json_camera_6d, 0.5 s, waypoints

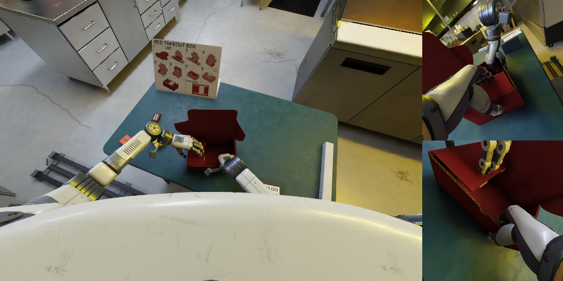R 62 148 821, 3 62 78, -20 -76 62, 0, tips 15 40 124, 18 53 125, 4 51 123, -12 46 120, -27 51 109. L -92 73 789, 31 58 75, -95 14 29, 71, tips 15 -4 124, 21 -89 125, 4 -91 125, -12 -90 121, -27 -90 109. Base. Head 0 62. Camera 1562, 0 -47 -88
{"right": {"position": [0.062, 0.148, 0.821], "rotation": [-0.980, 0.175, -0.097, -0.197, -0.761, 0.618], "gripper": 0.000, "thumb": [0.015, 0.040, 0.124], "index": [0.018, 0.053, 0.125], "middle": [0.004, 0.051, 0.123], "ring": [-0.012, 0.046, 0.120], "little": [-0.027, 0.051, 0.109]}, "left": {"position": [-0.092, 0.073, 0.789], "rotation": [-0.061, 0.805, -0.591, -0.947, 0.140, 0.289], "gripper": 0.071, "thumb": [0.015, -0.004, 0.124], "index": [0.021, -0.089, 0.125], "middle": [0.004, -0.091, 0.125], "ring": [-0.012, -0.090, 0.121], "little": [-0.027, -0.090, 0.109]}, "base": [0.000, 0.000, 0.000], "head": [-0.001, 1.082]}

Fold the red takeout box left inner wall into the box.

{"right": {"position": [0.063, 0.152, 0.824], "rotation": [-0.980, 0.175, -0.093, -0.195, -0.756, 0.625], "gripper": 0.000, "thumb": [0.018, 0.067, 0.111], "index": [0.019, 0.039, 0.119], "middle": [0.004, 0.048, 0.122], "ring": [-0.011, 0.043, 0.118], "little": [-0.027, 0.050, 0.109]}, "left": {"position": [-0.091, 0.087, 0.818], "rotation": [-0.093, 0.802, -0.591, -0.952, 0.103, 0.290], "gripper": 0.056, "thumb": [0.015, -0.011, 0.124], "index": [0.021, -0.079, 0.125], "middle": [0.004, -0.087, 0.125], "ring": [-0.012, -0.080, 0.121], "little": [-0.027, -0.079, 0.109]}, "base": [0.000, 0.000, 0.000], "head": [-0.001, 1.082]}
